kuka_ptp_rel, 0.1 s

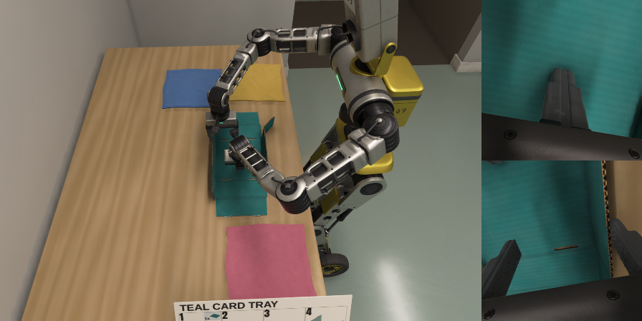R joints 81 19 -96 77 86 -81 -30, 486 -72 77, -5 0 -100, 100 -3 -5, 91. L joints 67 27 -93 90 80 -59 -30, 430 22 17, -1 -35 -94, -100 3 0, 0. Torso joints 435. Base. Camera 484 865 1128, -4 -61 -79, -100 7 0

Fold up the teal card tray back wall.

R: PTP_REL {A1 -0.13, A2 0.74, A3 -0.10, A4 2.03, A5 -0.38, A6 0.09, A7 1.33}
R: GRIP(90.3)
